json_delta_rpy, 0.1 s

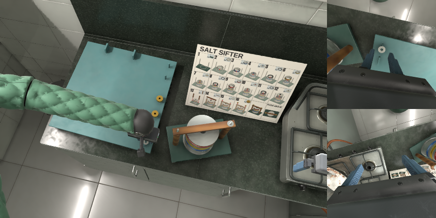R 548 -424 304, 0 0 -100, 0 100 0, 110. L 579 137 94, 0 0 -100, 3 100 0, 40. Camera 333 3 1088, 37 9 -93, 24 -97 0

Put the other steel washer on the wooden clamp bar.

{"left": {"position": {"x": 0.0, "y": 0.5, "z": -9.1}, "rotation": {"roll": 0.0, "pitch": 0.0, "yaw": -0.2}}}
